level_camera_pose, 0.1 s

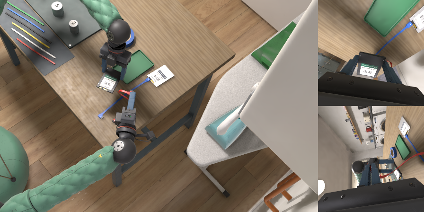R 4 1213 640, 12 1 99, 0 100 -1, 5. L -75 1310 793, -10 97 -24, 92 -1 -40, 69. Camera 1438, 7 89 45, 100 -8 0
R501803410512501599500600499005 L481827448490597476592499460069

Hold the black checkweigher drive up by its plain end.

R501803410512501599500600499000 L491819448490597476592500461059
